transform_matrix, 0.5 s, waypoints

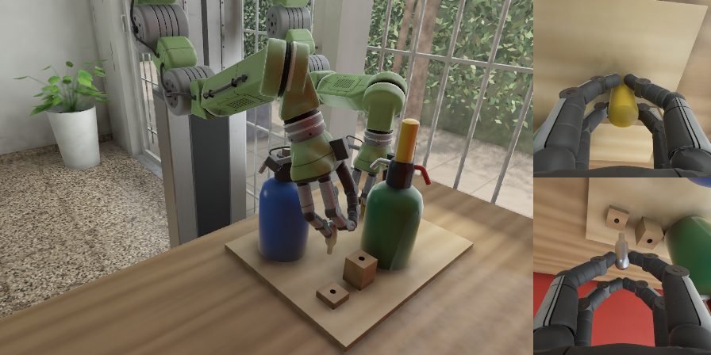R 642 -117 154, 40 19 -90, -43 90 0, 11, tips 18 -13 146, 18 14 146, -18 5 143, -18 -5 143. L 488 135 43, 0 0 -100, -15 99 0, 2, tips 19 9 146, 18 -9 145, -18 -9 145, -18 10 146. Base. Camera 983 -494 478, -74 51 -44, 56 83 2
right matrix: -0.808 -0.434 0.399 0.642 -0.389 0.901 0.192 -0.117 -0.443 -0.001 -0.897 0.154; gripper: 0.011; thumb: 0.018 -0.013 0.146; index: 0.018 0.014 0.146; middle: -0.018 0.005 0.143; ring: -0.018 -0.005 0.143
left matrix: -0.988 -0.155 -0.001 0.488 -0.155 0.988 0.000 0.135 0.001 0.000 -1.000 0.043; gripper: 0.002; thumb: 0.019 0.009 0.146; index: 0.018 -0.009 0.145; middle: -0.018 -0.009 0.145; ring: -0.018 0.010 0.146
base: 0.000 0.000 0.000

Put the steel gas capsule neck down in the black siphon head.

right matrix: -0.808 -0.442 0.389 0.562 -0.399 0.897 0.191 -0.111 -0.433 -0.001 -0.901 0.286; gripper: 0.000; thumb: 0.018 0.011 0.133; index: 0.018 -0.021 0.126; middle: -0.018 -0.020 0.128; ring: -0.018 0.020 0.128
left gripper: 0.000; thumb: 0.019 0.005 0.144; index: 0.018 -0.002 0.142; middle: -0.018 -0.003 0.142; ring: -0.018 0.002 0.143
